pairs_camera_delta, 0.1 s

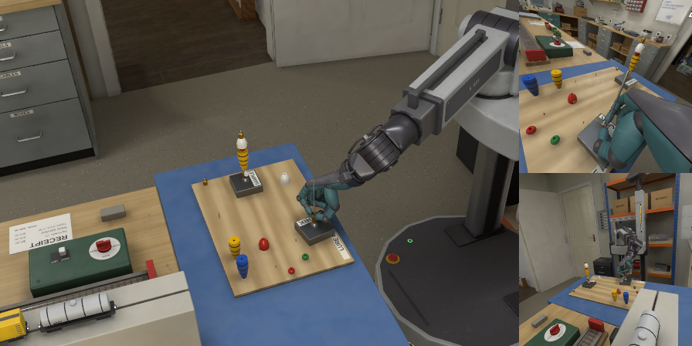R 125 105 1557, -19 93 32, -73 -35 59, 0, tips 18 34 104, 19 60 103, 7 34 79, -8 30 72, -17 31 64. Base. Camera 1126, -7 -77 -63

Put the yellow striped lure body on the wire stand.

rotation rx=+0.1 ry=+0.1 rz=+0.0 grip=+10 thumb thumb_x=-1 thumb_y=-9 thumb_z=+0 index index_x=-2 index_y=+9 index_z=+2 middle middle_x=+0 middle_y=+1 middle_z=+5 ring ring_x=+0 ring_y=+1 ring_z=+3 little little_x=-1 little_y=+0 little_z=+4
